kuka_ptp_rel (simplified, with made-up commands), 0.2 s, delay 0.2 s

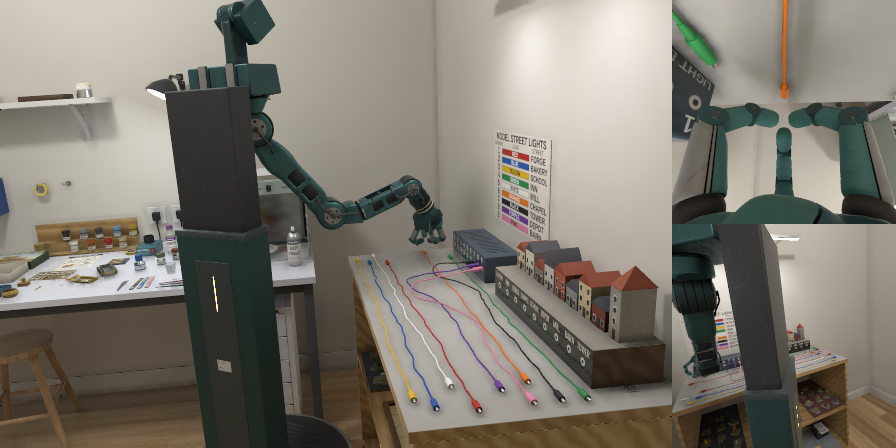R joints 52 31 79 5 -74 -129, 486 -374 55, 52 27 -81, -4 96 29, 14, tips 0 -16 137, 13 7 136, -13 8 136. Torso joints 666. Base. Camera -1257 -938 572, 86 45 -24, 45 -89 -7

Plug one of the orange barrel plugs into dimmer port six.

PTP_REL {A1 -0.10, A2 -0.14, A3 -3.37, A4 0.08, A5 3.50, A6 -0.26}
GRIP(14.1)
